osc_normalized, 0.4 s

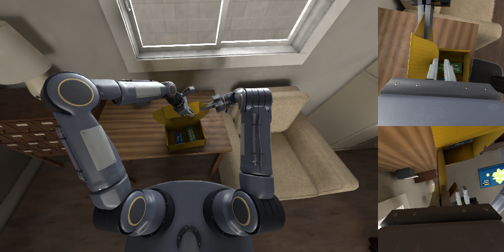R 586 -85 934, -13 93 -34, -99 -8 14, 2. L 520 -14 962, 16 -50 -85, -98 -19 -7, 14. Base. Head 0 54. Camera 46 -1 1505, 58 0 -82, 0 -100 0

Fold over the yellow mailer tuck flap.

[0.000, 0.003, 0.000, 0.000, 0.000, 0.000, 1.00, -0.185, 0.290, 0.010, -0.345, -0.580, -0.526, 0.75, 0.000, 0.000, 0.000, 0.000, 0.000]
